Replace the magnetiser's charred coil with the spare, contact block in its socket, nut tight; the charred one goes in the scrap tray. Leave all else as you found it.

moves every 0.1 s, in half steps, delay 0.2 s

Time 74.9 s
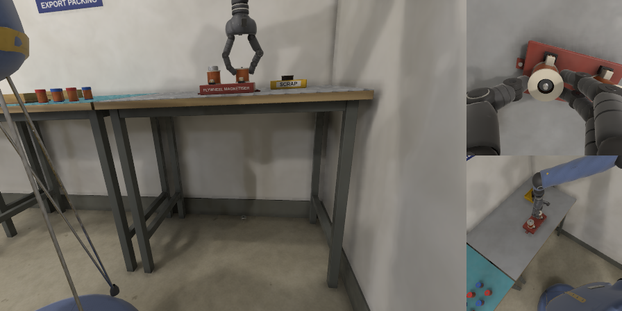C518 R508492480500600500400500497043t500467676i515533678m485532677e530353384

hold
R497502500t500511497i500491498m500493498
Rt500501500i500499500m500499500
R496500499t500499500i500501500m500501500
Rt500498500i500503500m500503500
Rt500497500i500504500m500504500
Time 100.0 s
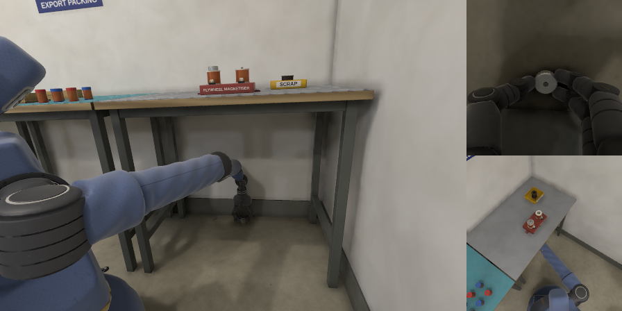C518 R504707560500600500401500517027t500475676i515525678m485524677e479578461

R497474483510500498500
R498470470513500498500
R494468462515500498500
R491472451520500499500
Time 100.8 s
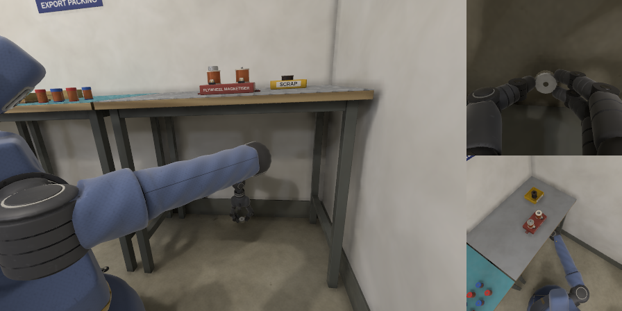C518 R501697547505598520401501517027t500475676i515525677m485524677e512563436

R482488393504496501500e562488413
R483488389496494502500e548488428
R483486389492492503500e539482438
R482496387489488503500e533488441
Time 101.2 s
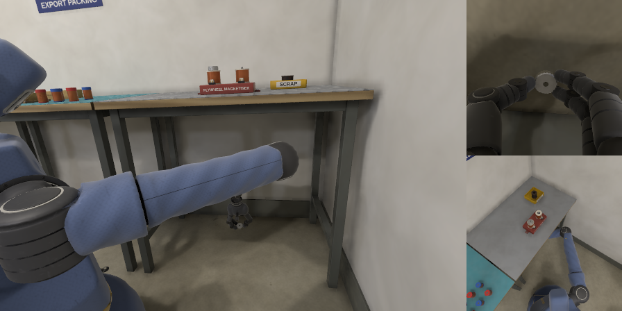C518 R498694525505596529401501515027t500475676i515525677m485524677e529558415

R485492393487486502500e526480448
R484492397487482502500e522480453
R483488404486474500500
R486488410486464500500
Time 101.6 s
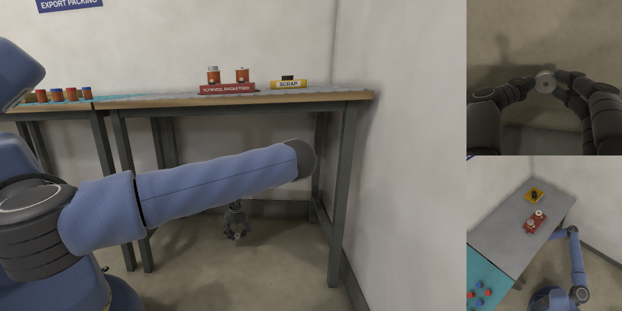C518 R494692501502597523400501506027t500475676i515525677m485524677e537553401

R484490414484450499500
R483488419484436496500e502466489
R483488421484424493500e504480487
R483486424484418493500e505496486
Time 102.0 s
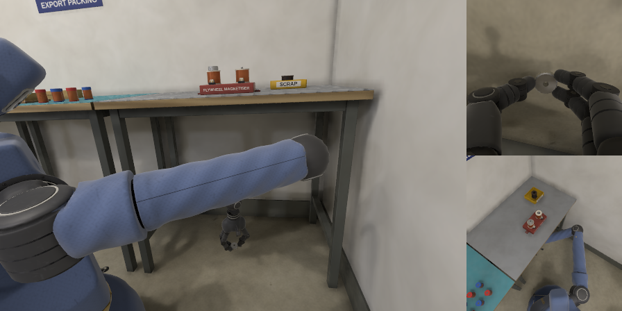C518 R490690481497599514403501474027t500475676i515525677m485524677e541548391

R483488424487416493500e502488489
R483480430490418493500e506494481
R486480430491426492500e510506474
R488480431494436495500e509492473
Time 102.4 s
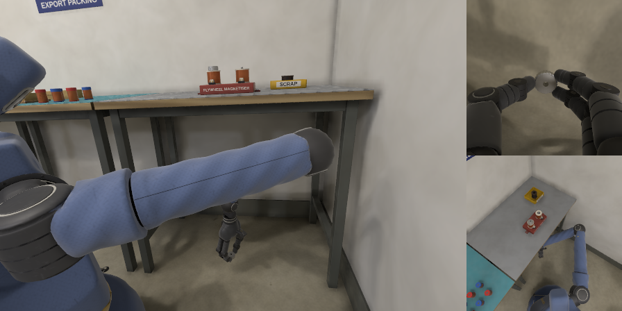C518 R486687464498600503437501423027t500475676i515525677m485524677e542544388

R491472434497448497500
R495462435499456499500
R500450432497460500500
R508438433497464500500e514472423
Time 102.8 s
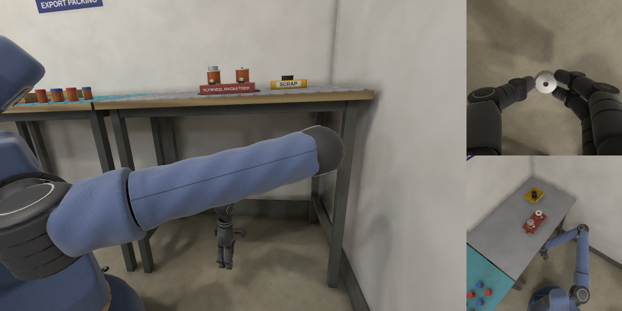C518 R484682449500600501477501403027t500475676i515525677m485524677e544541380

R513426433497466500500e518488405
R519418436497468500500
R523410440499470499500
R523408443499474499500
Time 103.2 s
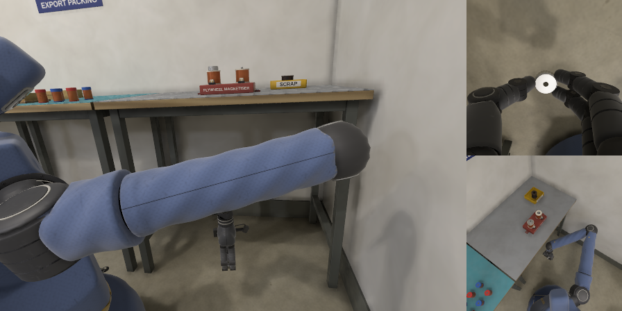C518 R485669434500600500505500400027t500475676i515525677m485524677e548536363

R522412450499480501500
R523420458497486500500e494466421
R521430465497490500500e492470435
R519438471497492500500e491472445
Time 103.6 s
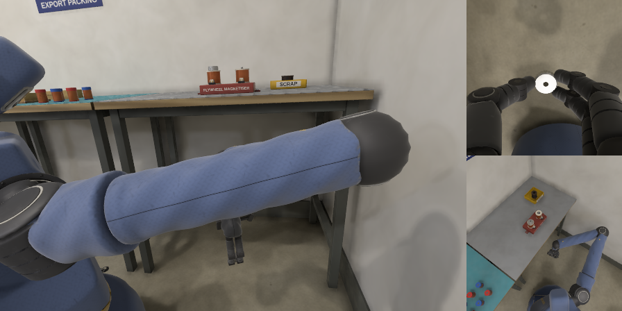C518 R490650422500600501524501403027t500475676i515525677m485524677e548528340

R516450477e490470455
R509464484499498499500e492478471
R504480493e497492486
R501492499e500500497
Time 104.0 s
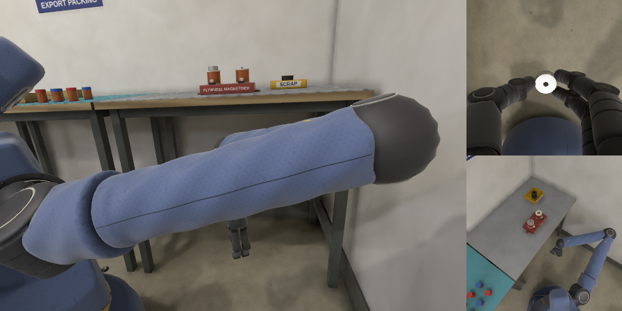C518 R494638416500600500529500404027t500475676i515525677m485524677e546521328

Re500502503
hold
hold
R500492500
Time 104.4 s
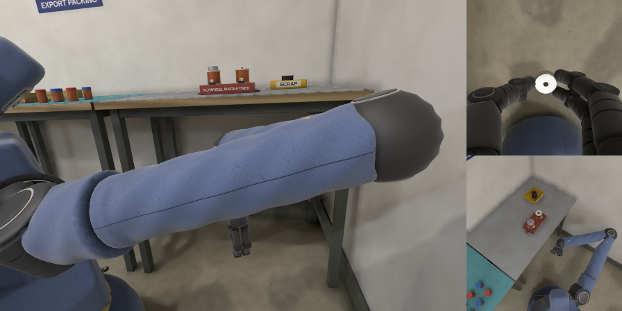C518 R495637415500600500529500404027t500475676i515525677m485524677e545519326

R500486500e500492494
R500478500e501482496
R497472500e503478497
R497468500e503474497
